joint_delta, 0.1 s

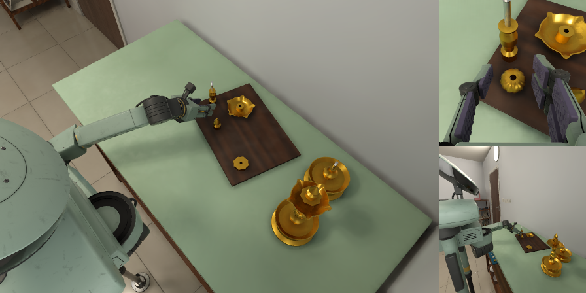R joints -103 80 79 133 122 66 -42, 684 249 55, 75 14 -64, 18 -98 0, 52. Torso joints 620. Base. Camera 278 -312 901, 34 40 -85, 75 -66 -1

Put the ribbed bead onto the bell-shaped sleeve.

R496488518504520495500500 B500500500
